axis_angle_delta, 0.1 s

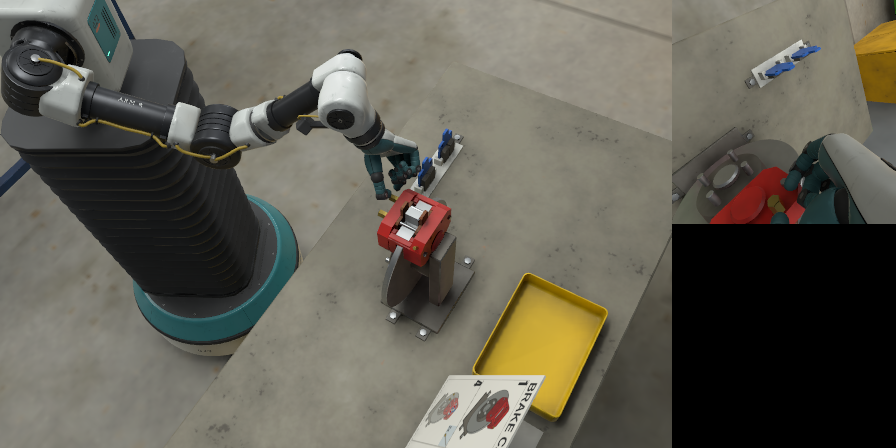R 649 -287 1019, 22 -62 -75, 41 76 -50, 11, tips 17 28 106, 18 66 107, 6 43 74, -10 40 66, -22 39 60. Base. Camera 713 -902 1950, -15 51 -85, 99 9 -13

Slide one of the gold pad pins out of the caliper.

position: 0.4 -0.9 -1.0; rotation: 0.28 -0.73 0.62 0.2; gripper: 1.1; thumb: 0.0 0.0 0.0; index: 0.0 0.0 0.0; middle: 0.0 0.0 0.0; ring: 0.0 0.0 0.0; little: 0.0 0.0 0.0
base: 0.0 0.0 0.0
